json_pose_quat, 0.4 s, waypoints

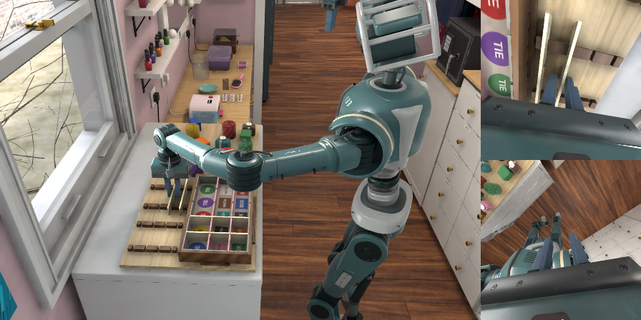R 289 -250 426, 1 0 -100, -1 -100 0, 30. L 551 378 32, 0 0 -100, 91 42 0, 15. Base. Camera -104 1172 843, 39 -73 -56, -89 -47 0
{"right": {"position": [0.289, -0.250, 0.426], "rotation": [0.002, -1.000, 0.005, -0.003], "gripper": 0.030}, "left": {"position": [0.551, 0.378, 0.032], "rotation": [0.001, -0.537, -0.844, -0.001], "gripper": 0.015}, "base": [0.000, 0.000, 0.000]}

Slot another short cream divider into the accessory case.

{"left": {"gripper": 0.000}}
